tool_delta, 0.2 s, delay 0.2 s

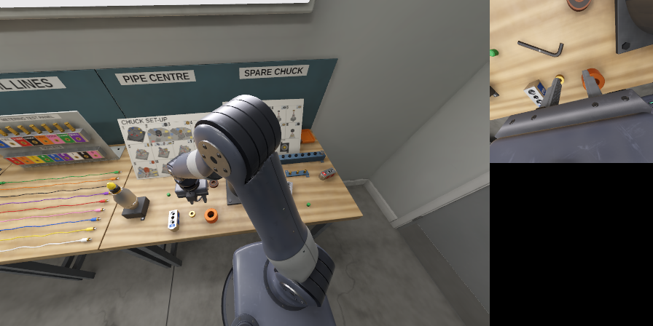R -192 621 316, 1 100 0, 99 -1 12, 44. Base. Head -5 50. Camera 699, 0 77 64, 100 0 0

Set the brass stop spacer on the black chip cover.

R480462532501500500500 B500500500
